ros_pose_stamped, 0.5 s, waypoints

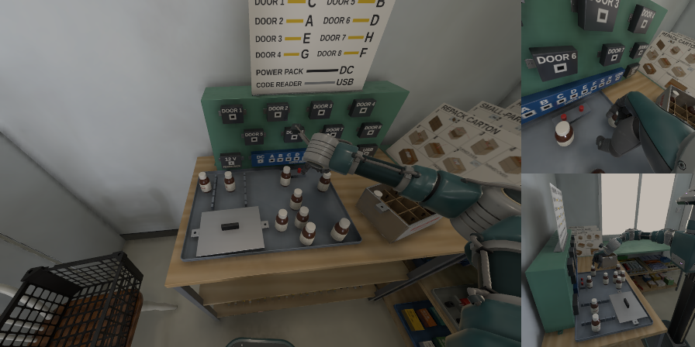R 623 -162 145, 28 23 -93, 64 -77 0, 25, tips 15 19 124, 15 74 126, 7 44 74, -10 40 66, -22 39 60. Base. Camera 136 -1 579, 72 3 -69, 4 -100 0
pose: {position: {x: 0.6233, y: -0.1620, z: 0.1450}, orientation: {x: -0.924, y: -0.336, z: -0.171, w: 0.062}}
gripper: {position: 0.0249}
thumb: {thumb_x: 0.0155, thumb_y: 0.0191, thumb_z: 0.1240}
index: {index_x: 0.0147, index_y: 0.0745, index_z: 0.1255}
middle: {middle_x: 0.0065, middle_y: 0.0435, middle_z: 0.0738}
ring: {ring_x: -0.0100, ring_y: 0.0399, ring_z: 0.0660}
little: {little_x: -0.0216, little_y: 0.0394, little_z: 0.0597}
base: {forward: 0.0000, left: 0.0000, turn_left: 0.000}

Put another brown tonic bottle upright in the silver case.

pose: {position: {x: 0.6316, y: 0.0407, z: 0.1428}, orientation: {x: -0.808, y: -0.559, z: -0.151, w: 0.108}}
gripper: {position: 0.0256}
thumb: {thumb_x: 0.0156, thumb_y: 0.0190, thumb_z: 0.1240}
index: {index_x: 0.0146, index_y: 0.0744, index_z: 0.1255}
middle: {middle_x: 0.0065, middle_y: 0.0443, middle_z: 0.0733}
ring: {ring_x: -0.0100, ring_y: 0.0399, ring_z: 0.0656}
little: {little_x: -0.0212, little_y: 0.0387, little_z: 0.0590}
base: {forward: 0.0001, left: 0.0000, turn_left: 0.000}
